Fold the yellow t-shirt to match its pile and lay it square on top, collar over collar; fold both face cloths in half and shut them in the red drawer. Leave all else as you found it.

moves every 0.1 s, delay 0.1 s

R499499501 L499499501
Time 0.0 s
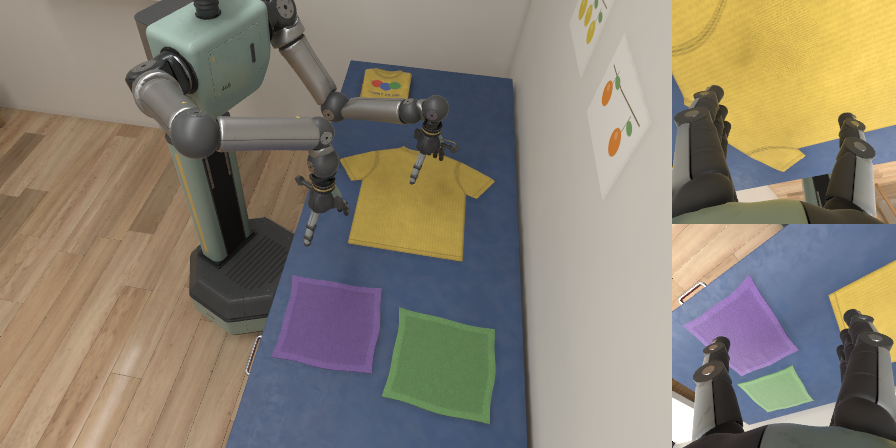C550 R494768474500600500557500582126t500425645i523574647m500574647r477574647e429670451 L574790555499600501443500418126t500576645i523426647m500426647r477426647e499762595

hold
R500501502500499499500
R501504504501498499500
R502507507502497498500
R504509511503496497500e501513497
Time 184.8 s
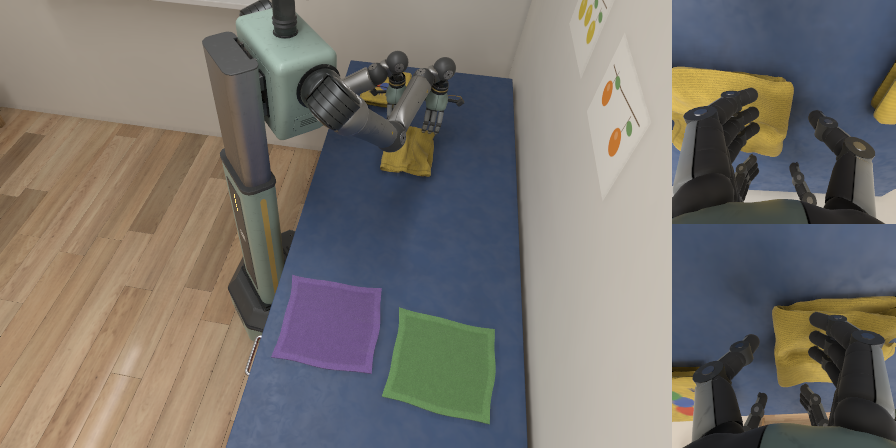C550 R590802629496600501484500401058t500461645i523537646m500537647r477537647e543764560 L557805636508600499516500599058t500539645i523462647m500463647r477463647e472784622

R499501500 L500501500
R498503499 L499503499
R497504498 L499505499
R498505498 L499505499
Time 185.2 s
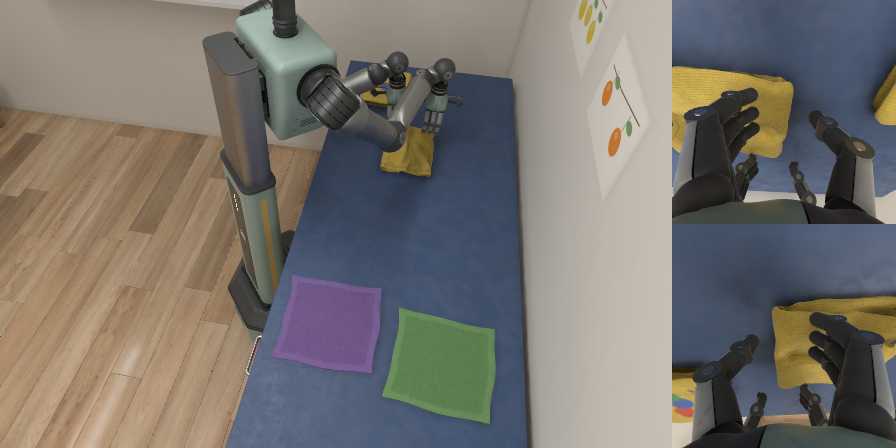C550 R590804628496600501484500401058t500461645i523537646m500537647r477537647e543764560 L558806636508600499516500599058t500539645i523462647m500463647r477463647e471784622

R499505499 L500505500
R498505499 L500506500
R498505499 L499506499
R498505499 L499505499
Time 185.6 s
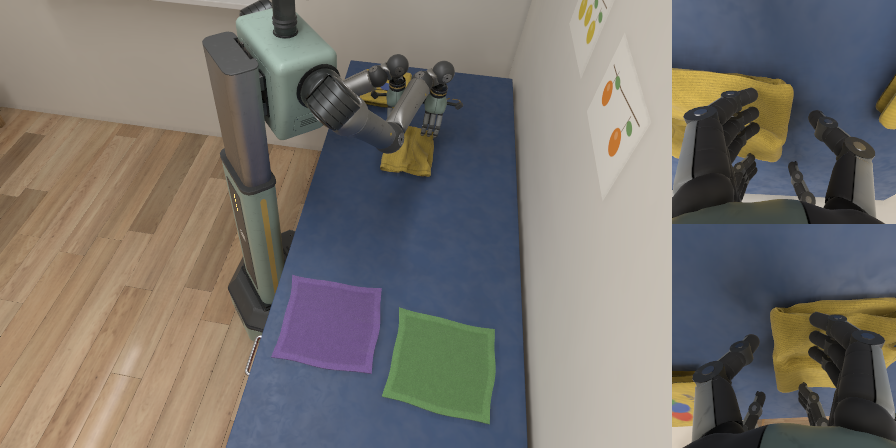C550 R589806628496600501484500401058t500461645i523537646m500537647r477537647e542765560 L558808636508600498516500599058t500539645i523462647m500463647r477463647e471784622

R498505499 L499504499
R498505499 L500505500
R498505499 L500505500
R498504499 L500505500
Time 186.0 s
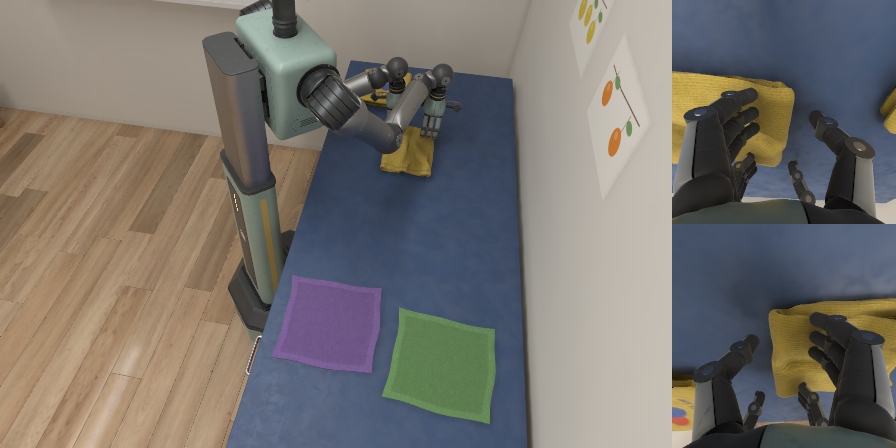C550 R589809628496600501484500401058t500461645i523537646m500537647r477537647e541766560 L558811636508600498516500599058t500539645i523462647m500463647r477463647e470784622

R499504499 L499505499
R499505499 L499505499501501500500
R498505499 L499505499
R498505499 L500505500500500500500
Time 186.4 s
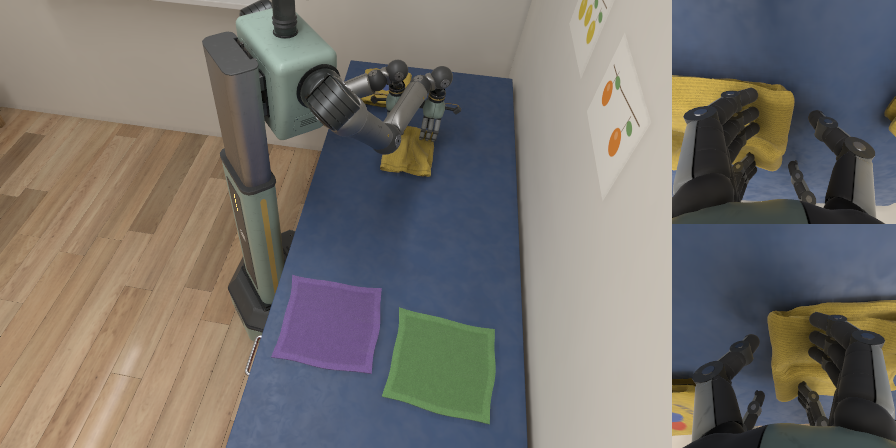C550 R589811628496600501484500401058t500461645i523537646m500537647r477537647e540767560 L558813636508600499517500599058t500539645i523462647m500463647r477463647e469785622

R499505500 L500505500
R499505500 L499504499
R498505499 L499505499
R498505499 L499505499
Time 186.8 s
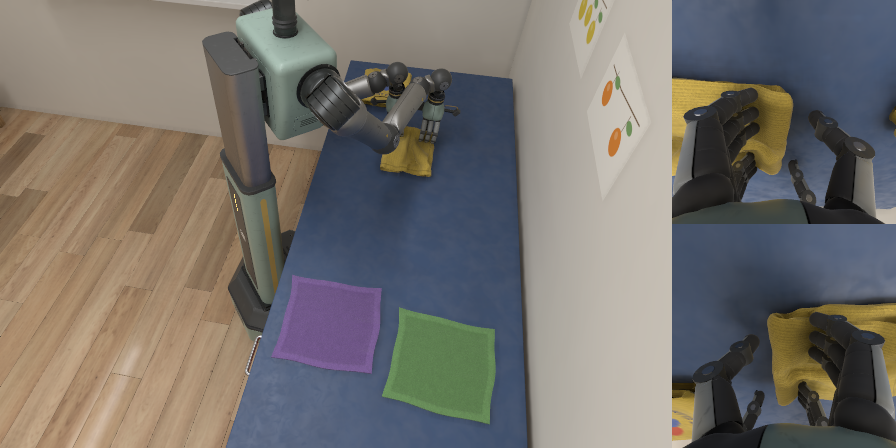C550 R589813628496600501484500401058t500461645i523537646m500537647r477537647e538767561 L558816636508600499517500599058t500539645i523462647m500463647r477463647e469785622

R499504500 L499505499
R499505500 L499505500
R499499499i500501500 L499498500
Lr500499500
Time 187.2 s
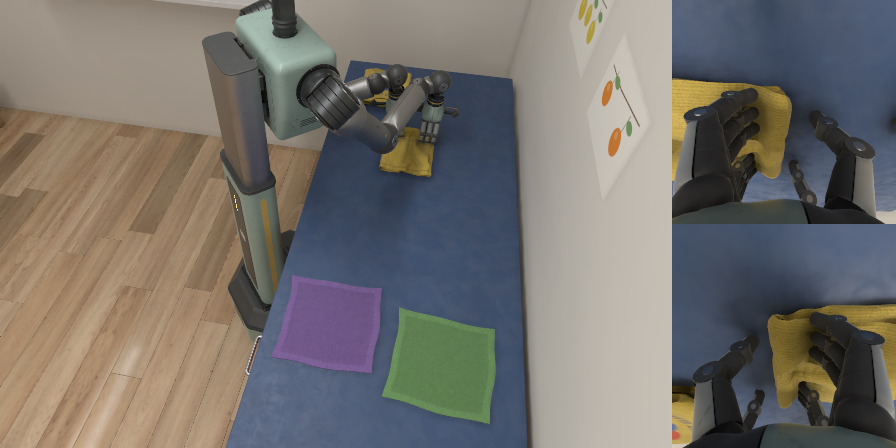C550 R588815628496600500484500401059t500461645i523537646m500538646r477538647e538767562 L558817636508600499517500599058t500539645i523462647m500463647r477463647e468785621

Lm500499500
hold
R499499499
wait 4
L500500500i500500499
R499501500 L500501500
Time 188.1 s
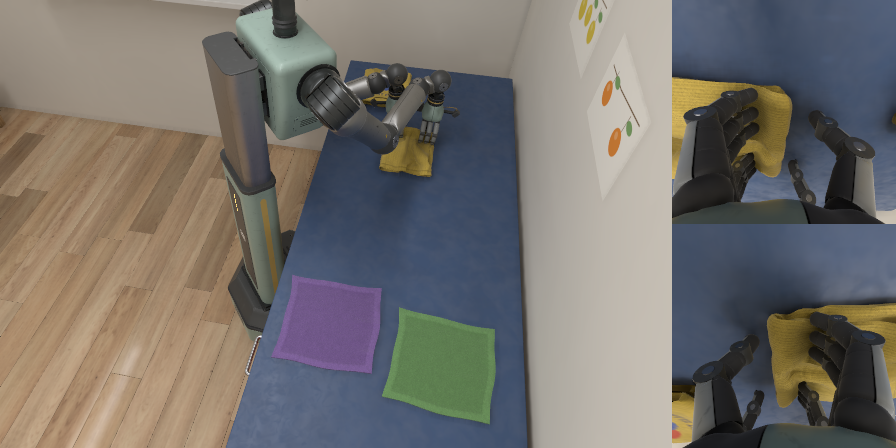C550 R588814628496600500484500401059t500461645i523537646m500538647r477537647e538767561 L558817636508600499517500599059t500539645i523462647m500462647r477462647e468785621

hold
R499500499r500501500 L499500499
Rt500502500i500499500m500499500r500499500 Lt500498500i500501501m500501500r500501500
L499500499i500500501
Rt500506499i500497500m500497500r500497500 L499501499t500494499i500503500m500503500r500503500
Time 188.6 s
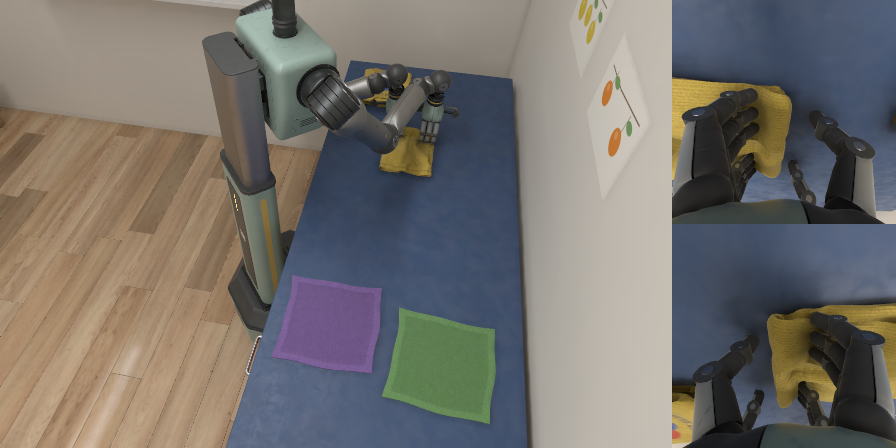C550 R588814628496600500484500401058t500462645i523537646m500537646r477537646e538767561 L558817636508600499517500599058t500538645i523462646m500463647r477463647e468785621

Rt500501500 Lt500499500
R499501499t500504499 L499500499t500496499i500502500
Rt500501500i500499500m500499500r500499500 Lt500499500m500501500r500501500
R499500499t500502500i500497500m500496500r500496500 Lt500498500i500504500m500504500r500504500
Rt500504500i500498500m500498500r500498500 Lt500495500i500502500m500503500r500503500
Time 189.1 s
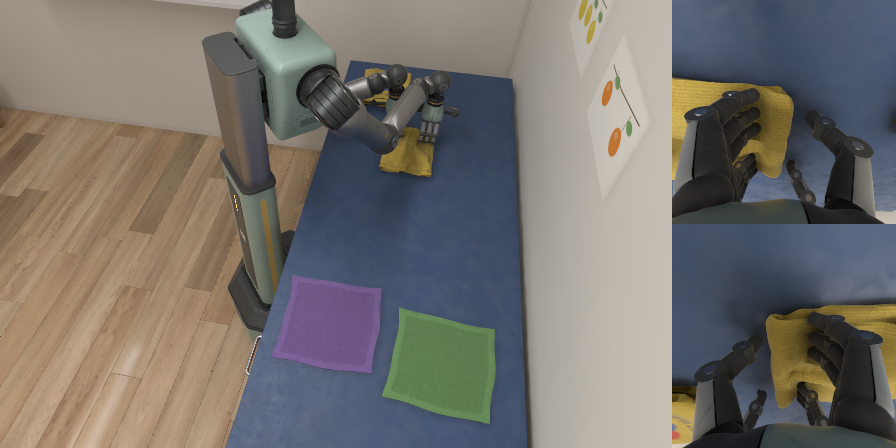C550 R588815628496600500484500401052t500466645i523535646m500536646r477536646e538767561 L558817635508600499517500599052t500534645i523465646m500465647r477465647e468785621

Rt500501500i500499500m500499500r500499500 L500501499t500499500i500501500m500501500r500501500
Ri500498500m500497500r500497500 Lt500499500m500501500r500501500
Rt500504499i500497500 Lt500499500i500501500
Rt500501500i500499500m500499500r500499500 L499500500t500498500i500505500m500505500r500505500
R499501499t500502500i500497500m500497500r500496500 L499500499
Ri500499500m500499500r500499500 Lt500499500i500500501m500501500r500501500
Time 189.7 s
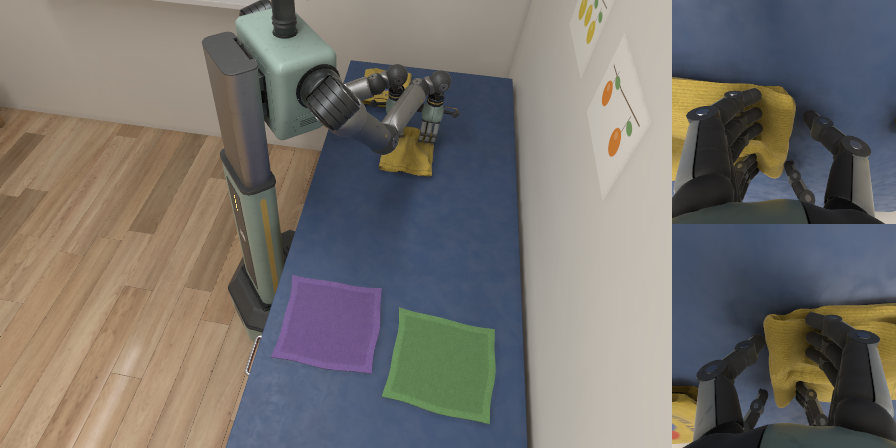C550 R588815628496600500484500401047t500469644i523532646m500534646r477533647e538767561 L558817635508600499517500599047t500532645i523467646m500467647r477467647e468785621

Rt500507499i500496500m500496500r500496500 Lt500495499i500501500m500501500r500501500
R499500500t500500501i500498500m500498500r500498500 Lt500499500m500501500r500501500
Rt500501500i500499500m500499500r500499500 Lt500499500
R500500500t500505499i500497499m500497500r500496499 Lt500502500i500502500m500502500r500502500
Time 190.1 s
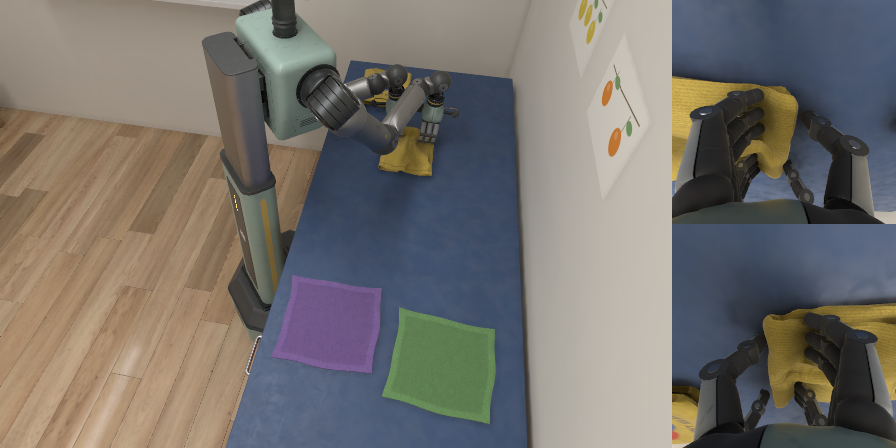C550 R588815627496600500484500401043t500471645i523530646m500532646r477532647e538768561 L558817635508600499517500599042t500529645i523469646m500469647r477469647e468785621

Rt500511497i500494499m500494499r500493499 Lt500499500
Rt500514496i500492499m500492499r500491499 Lt500498500i500504500m500505500r500505500
R499500500t500512497i500493499m500492499r500492499 L499501499t500497500i500501500m500501500r500501500
Rt500507499i500494500 Lt500500501m500501500r500501500
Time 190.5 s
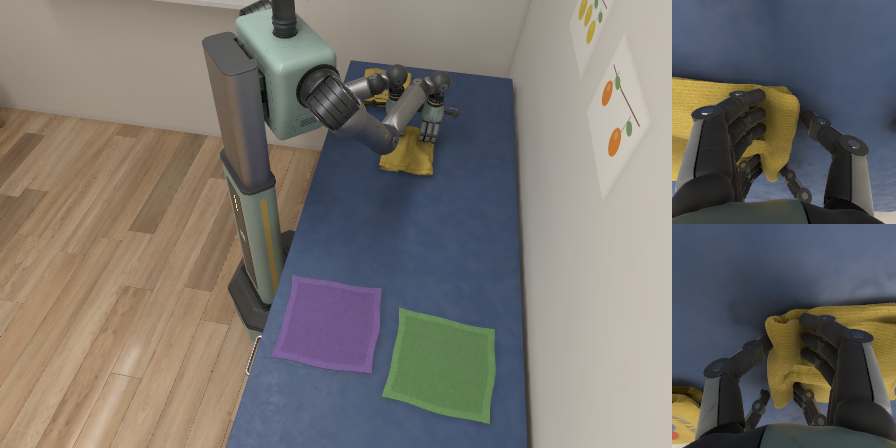C550 R588815627496600500484500401028t500481642i523524646m500527645r477526646e538768561 L558817635508600499517500599039t500528645i523471646m500472647r477472647e468785621

R499500499i500496500m500495500r500495500 Lt500498500i500503500m500503500r500503500
Ri500497500 Lt500497500i500504500m500505500r500505500
Rt500499501 L499500499i500504500
Rt500498502m500498501 Li500501500m500501500r500501500
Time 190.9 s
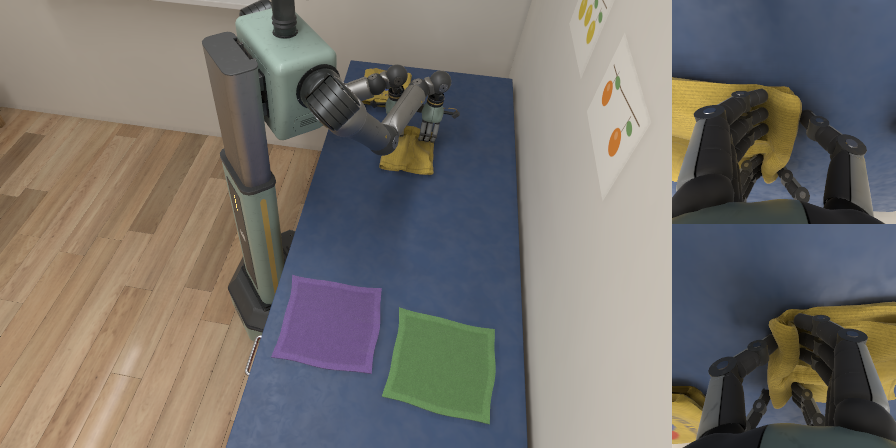C550 R588815627496600500484500401020t500486642i523520646m500523645r477522646e538768560 L558817635508600499517500599034t500526645i523474646m500475647r477475647e468785621

Rt500497502i500500501m500499501r500500501 Lt500492498i500503499m500504499r500503499
R499501500t500497502i500501501 L500501500t500487496i500506499m500506498r500506498
Rt500499501i500500501r500499500 Lt500486496i500507499m500507499r500507499
R499500499t500501500i500499500m500497500r500498500 Lt500489496i500506499m500506499r500507499
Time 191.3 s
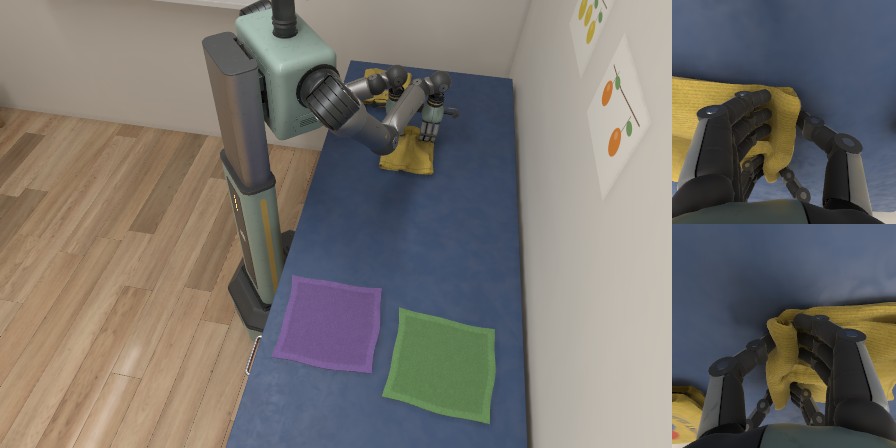C550 R588815627496600500484500401023t500482644i523520646m500523646r477522646e538768561 L558818634508600499517500599021t500518643i523478645m500479645r477479645e468785621

Rt500503500i500498500r500497500 L499500499t500492497i500506499m500506499r500506499
R499501499t500507498i500496499m500495499r500495499 Lt500494498i500506499m500506499r500506499
Rt500512495i500493498m500492498r500493498 L499501499t500495499
R499500499t500511496i500493498m500492498r500493498 Lm500505499
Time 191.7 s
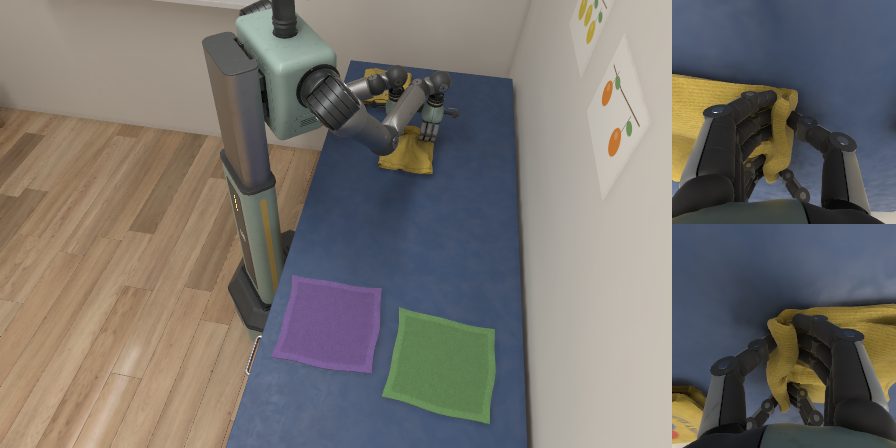C550 R588815627496600500484500401017t500486643i523517646m500521646r477519646e538768560 L558818634508600499517500599008t500510640i523484645m500484645r477485645e468785621

Rt500507498i500496499m500494499r500495499 Lt500497500i500503500r500503500
Rt500502500m500496500r500497500 Lt500498500i500502500r500502500
R500501499t500503500r500497500 Lt500497500i500503500r500503500
Rt500507498i500496500m500494499r500495499 Lt500494498i500504499m500506499r500504499
Ri500495499m500493498r500494498 L499501499r500505499
R499500499t500508496m500493498 Lt500493498i500504499m500507499
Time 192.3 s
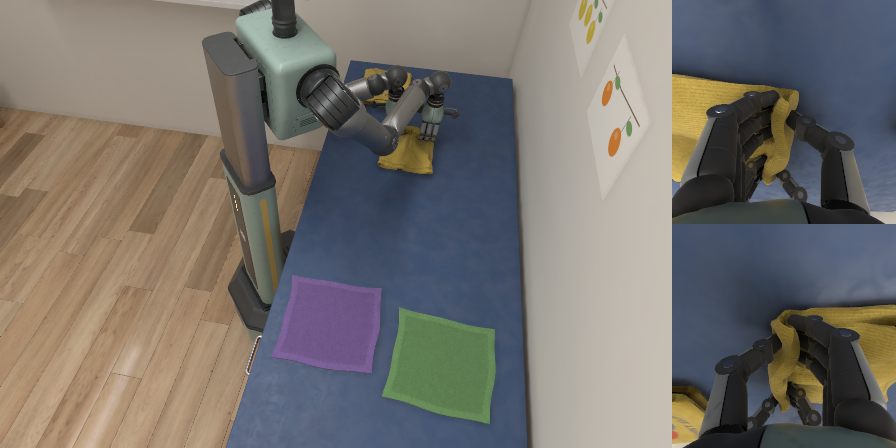C550 R588815627496600501484500401008t500491642i523512645m500517646r477515646e538768560 L558818634508600499517500599007t500509641i523486645m500485646r477487645e468785621

Rt500509496i500496498m500492498r500494498 L499500499i500504499r500505499
R499501499i500496499 L499501499i500504499m500507498
R499501498 L499501498t500492497i500505499r500505499
hold
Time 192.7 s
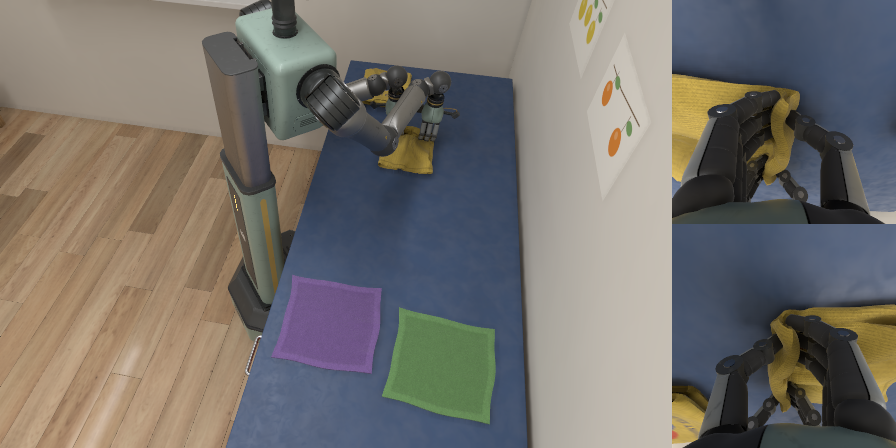C550 R588815627496600501484500401007t500491642i523511645m500516646r477514645e538768560 L558818634508600499517500599006t500509642i523487645m500485646r477488645e468785621

Lm500508498
R500500499500501500500 Lr500505498
Li500504499
R499501499
Rr500494499
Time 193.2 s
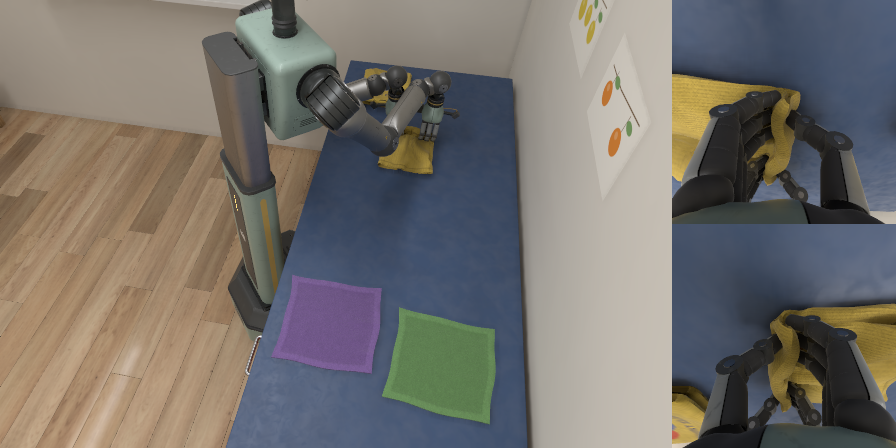C550 R588815626496600501483500401007t500491642i523511645m500516646r477514645e538768560 L558818633508600499517500599006t500509642i523488645m500486646r477489645e467785621

Lt500491497
hold
Lm500508497
Ri500496499 Lt500491496i500505498r500505498
Li500505499m500509497
hold
hold
Lr500506498
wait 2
R500500499 L500499500
R500498499501500499500 L500498500501500499500
R500495499502500499500 L500496499
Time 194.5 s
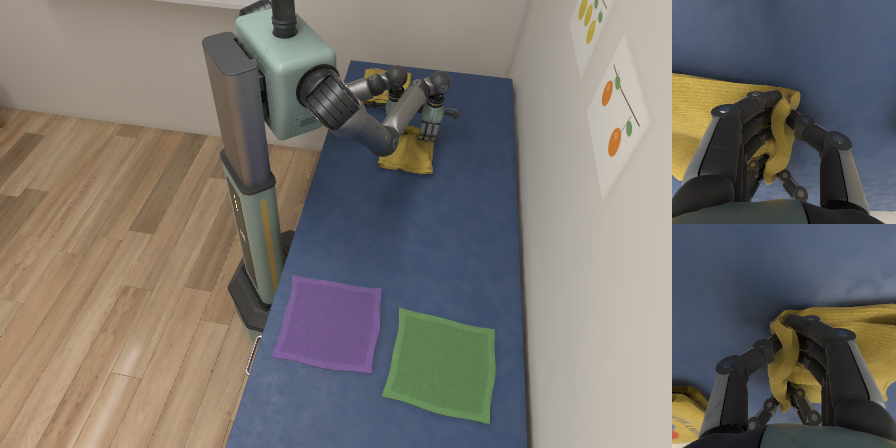C550 R588814626496600501483500401007t500491642i523510645m500516646r477513646e538768560 L558817633508600499517500599006t500509643i523489646m500485647r477489645e468785621

R500492499503500499500 L499493498502500498500
R500490499503500499500m500492498 L500490498503500497500
R501489499503500498500 L500489499503500497500t500490496
R501488499504500498500 L500488499503499497500
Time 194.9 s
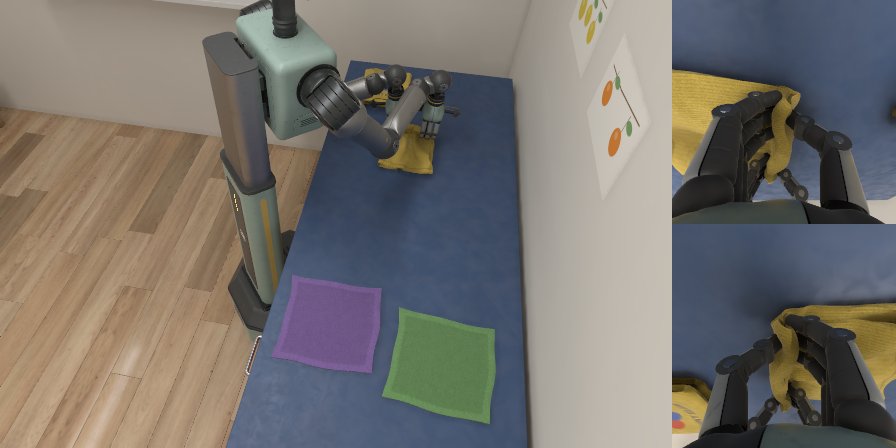C550 R589811626498600505484504401007t500491642i523510645m500516646r477513646e538769558 L558814633511599503517496598006t500509643i523489646m500486647r477490645e467785622

R501489499504500499500t500510496r500495498 L500488498503499497500
R501489499504500499500i500496498 L500488498503500497500i500505498
R501489499504500499500 L500488498503500497500
R501489499503500499500r500494498 L500488498503500498500
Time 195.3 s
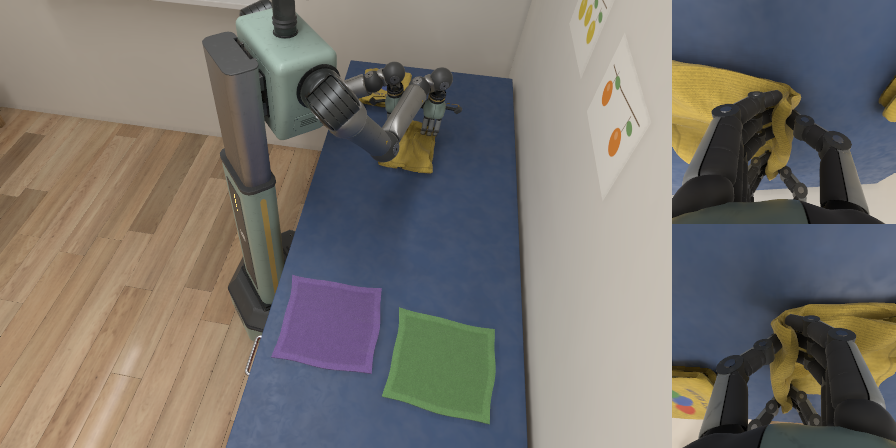C550 R589807626500599511484511402007t500491643i523510645m500516646r477512646e538770556 L558809633515599507516490598006t500509643i523489645m500485647r477490645e466785625

R500489500503500498500 L500488498503500498500
R500489500504500498500i500496499 L500488499504500498500
R501490499504501499500 L500488499504499499500
R501490499504501499500 L500488498504499499500
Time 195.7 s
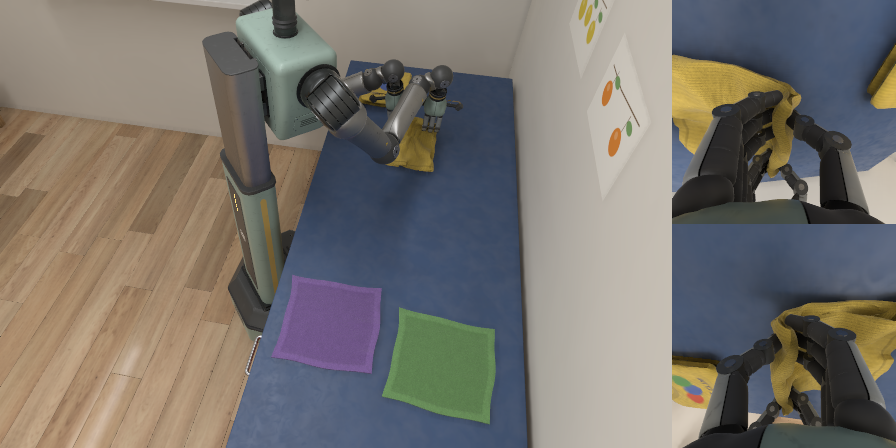C550 R590802626502599516484516403007t500491643i523510645m500516646r477512646e538771554 L559804632518598513515484598006t500509643i523490645m500485647r477490645e466785629

R501490499504500499500i500495498 L500488498504500498500
R501490499503500499500 L500488498503500498500
R501490500503500498500 L500489498503500499500
R500493500 L500491499503500499500m500510497
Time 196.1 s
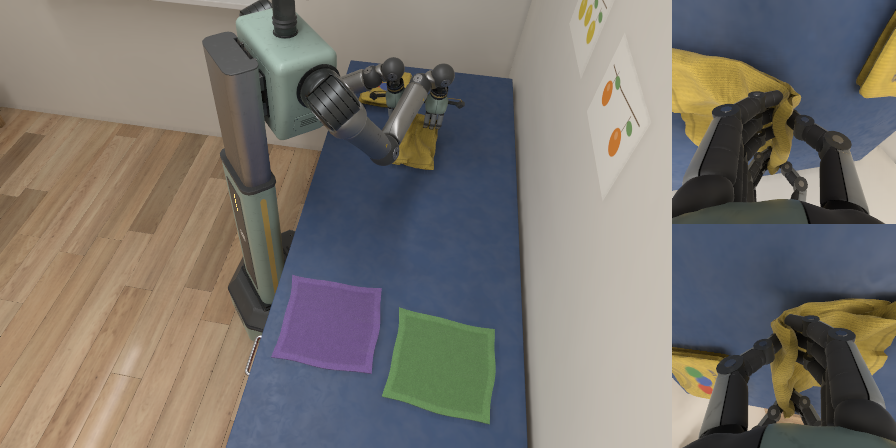C550 R590798626503598521484522404007t500491643i523510645m500516646r477512646e538772553 L559799632520596518514479597006t500509643i523490645m500485647r477490645e468784632

R500495499502500499500 L500493499502500499500
R500496499
L499498499
R499499500 Lr500506498
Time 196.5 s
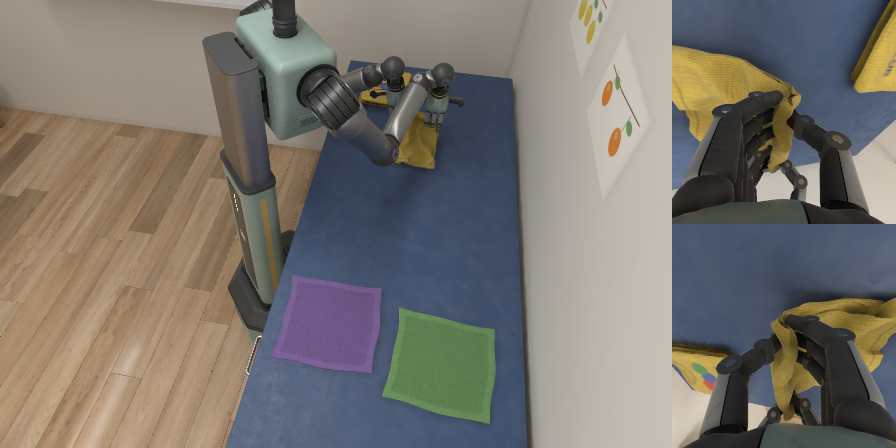C550 R591796626504597524484524404007t500491643i523510645m500516646r477512646e538772552 L560797632520596521514476596006t500509643i523490645m500486647r477490645e470783634

hold
hold
R499497499 L499498500t500489495
R499493499e499494502 L499493500e502493503
R500488500e499487502 L499487499e501486503
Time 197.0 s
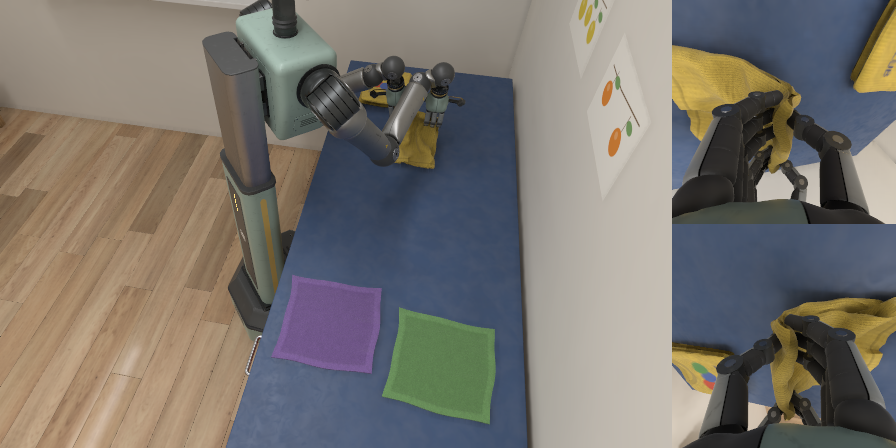C550 R591796626504597524484524404007t500491643i523510645m500516646r477512646e538772552 L560797632520596520514477596006t500509643i523490645m500486647r477490645e470783634

R499482500e499481503 L499482499e501481501
R499478499e500479502 L499478499e502479499
R499473499e502477501 L499474500e503478499
R499474499e502477501 L500474500e503478499
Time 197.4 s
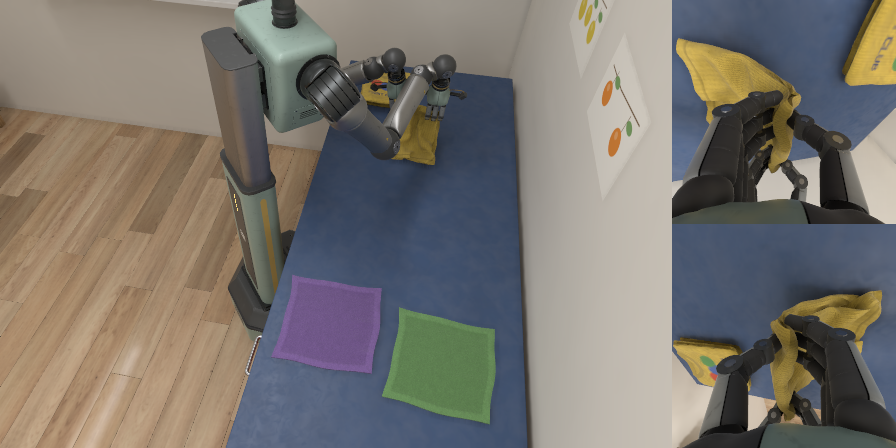C550 R591788626504597524484524404007t500491643i523510645m500516646r477512646e538765552 L560788632520596520514476596006t500509643i523490645m500486647r477490645e470776635

R499476500e501478502 L499476499e503478499
R499479500e500479502 L499479499e501480500
R499479500e500479502 L499480500e501480500
R499480499e499479502 L499481500501500500500e500480500
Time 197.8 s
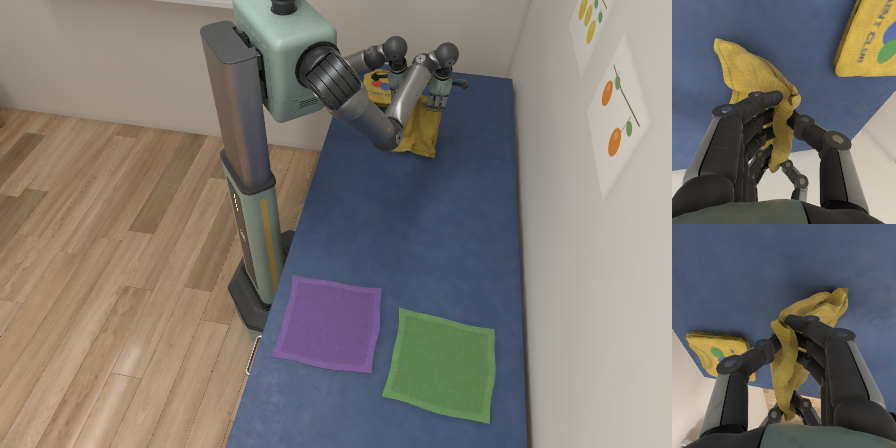C550 R591777627504597524484524404007t500491643i523510645m500516646r477512646e539756552 L560778632521596520514476596006t500509643i523490645m500486647r477490645e471767635

R499479499e499479502 L499479500e500479500
R499479499e500479502 L499478499e501479500
R499478499e500479502 L499478499e501480500
R499478500e500478502 L499478499e501479499
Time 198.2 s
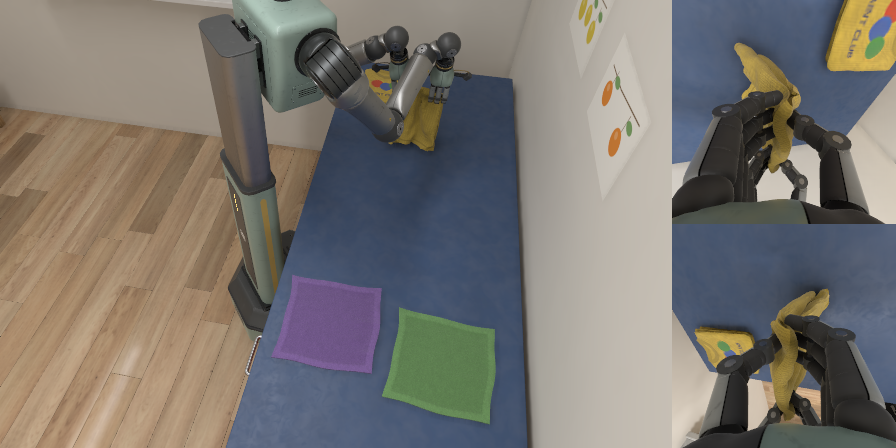C550 R591769626504597524484524404007t500491643i523510645m500516646r477512646e539747552 L560769632520596521514476596006t500509643i523490645m500486647r477490645e471758635

R499479500e500478502 L499479500e500479500
R499480499e499479502 L498481500e500480500
R499479499e499479502 L498480500e500480500
R499479499e500479502 L499478499e501479500
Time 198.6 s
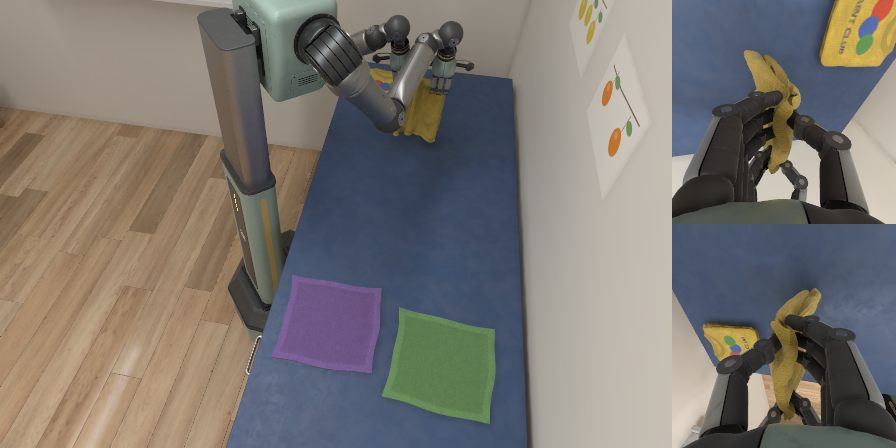C550 R591760626504597524484524404007t500491643i523510645m500516646r477512646e539738552 L560760632520596521514476596006t500509643i523490645m500486647r477490645e470749635

R499478499e500479502 L499478499e502479500
R499479499e500479502 L499479499e501479500
R499483500e497480503 L499483499e499480500
R499488500e496483503 L499488500e498483500
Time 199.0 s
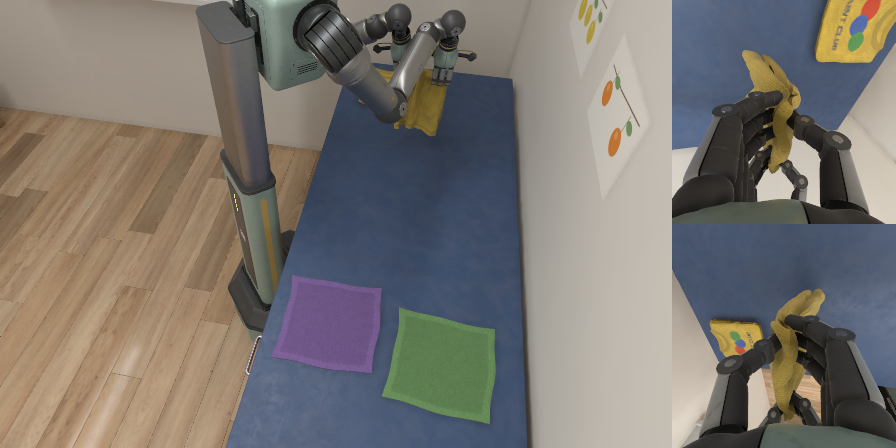C550 R591751626504597524484524404007t500491643i523510645m500516646r477512646e539729552 L560751632520596521514476596006t500509643i523490645m500486647r477490645e470740635

Le499491500
hold
hold
hold
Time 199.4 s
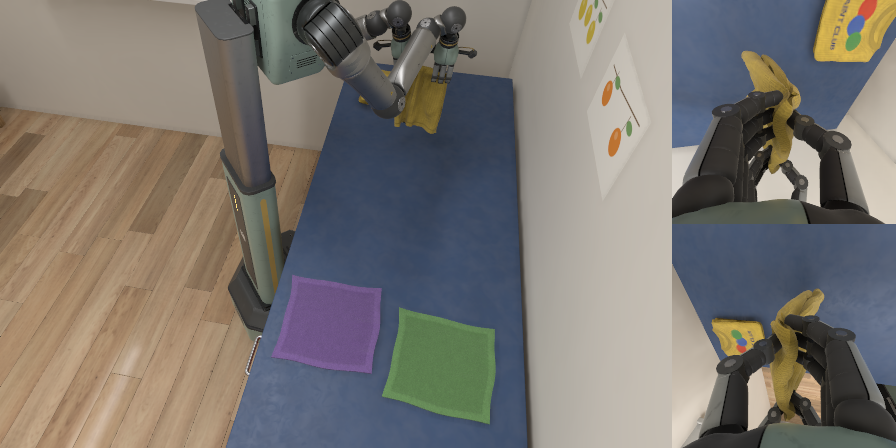C550 R591749627504597524484524404007t500491643i523510645m500516646r477512646e538725552 L560750632520596521514476596006t500509643i523490645m500486647r477490645e469735635

hold
hold
hold
hold
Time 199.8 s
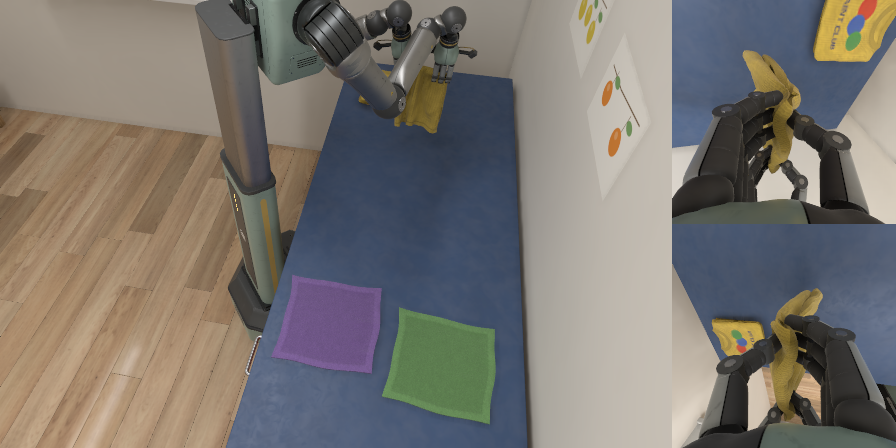C550 R591749627504597524484524404007t500491643i523510645m500516646r477512646e538725552 L560750632520596521514476596006t500509643i523490645m500486647r477490645e470736635

hold
hold
hold
hold
hold
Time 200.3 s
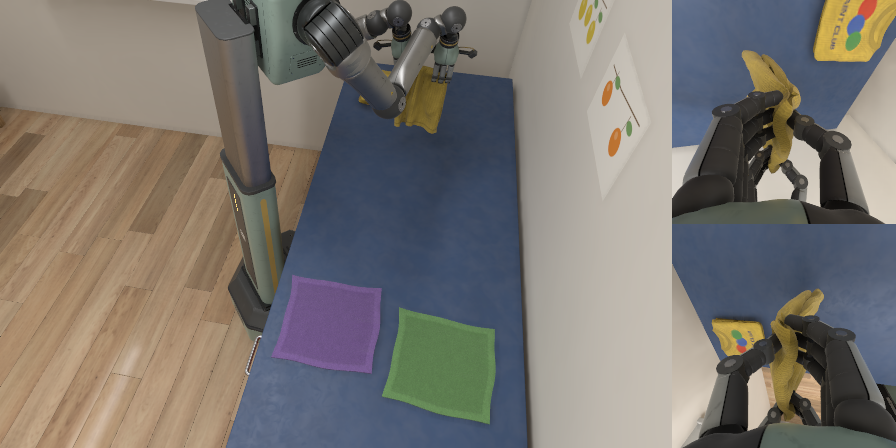C550 R591749627504597524484524404007t500491643i523510645m500516646r477512646e538725552 L560750632520596521514476596006t500509643i523490645m500486647r477490645e470736635

hold
hold
Re496501503
hold
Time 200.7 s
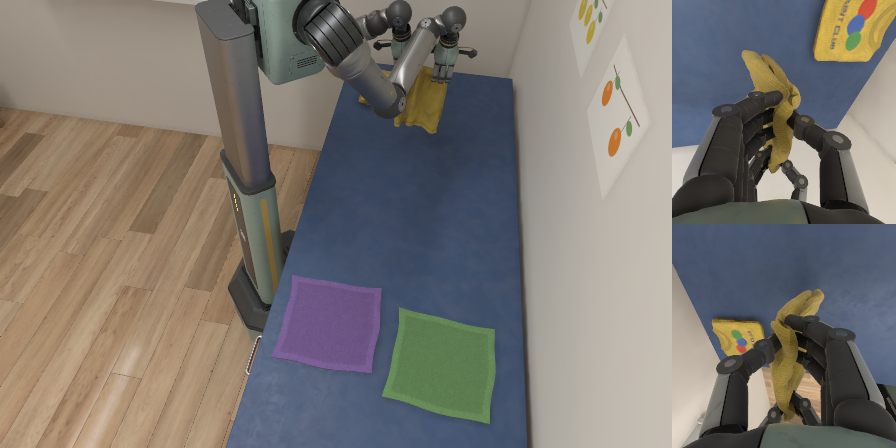C550 R591749627504597524484524404007t500491643i523510645m500516646r477512646e538725552 L560750632520596521514476596006t500509643i523490645m500486647r477490645e470736635

Re493503503
hold
hold
hold
